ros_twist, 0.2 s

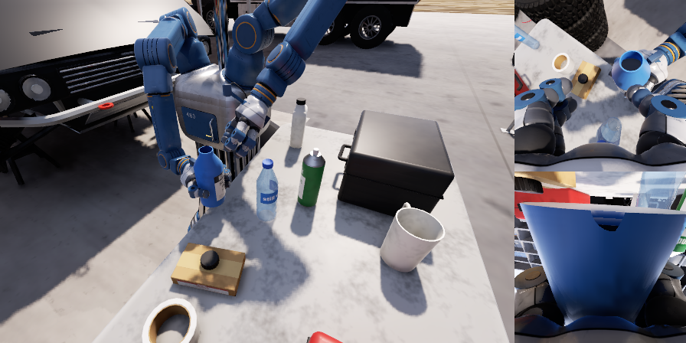R 432 284 868, 17 98 0, -98 17 0, 55, tips 0 -41 115, 15 35 117, -15 37 117. L 410 341 1019, 63 -31 -71, -62 -75 -23, 65, tips 0 45 116, 15 -43 117, -15 -43 117. Camera 798 644 1302, -68 -41 -61, -51 86 0

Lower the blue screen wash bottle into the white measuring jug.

right_twist: {linear: {x: 0.000, y: 0.000, z: 0.000}, angular: {x: 0.00, y: 0.00, z: 0.00}}
right_gripper: {position: 0.040}
right_thumb: {thumb_x: 0.000, thumb_y: 0.000, thumb_z: 0.000}
right_index: {index_x: 0.000, index_y: 0.000, index_z: 0.000}
right_middle: {middle_x: 0.000, middle_y: 0.000, middle_z: 0.000}
left_twist: {linear: {x: -0.046, y: -0.159, z: 0.066}, angular: {x: -0.29, y: -0.52, z: -0.52}}
left_gripper: {position: 0.065}
left_thumb: {thumb_x: 0.000, thumb_y: 0.000, thumb_z: 0.000}
left_index: {index_x: 0.000, index_y: 0.000, index_z: 0.000}
left_middle: {middle_x: 0.000, middle_y: 0.000, middle_z: 0.000}
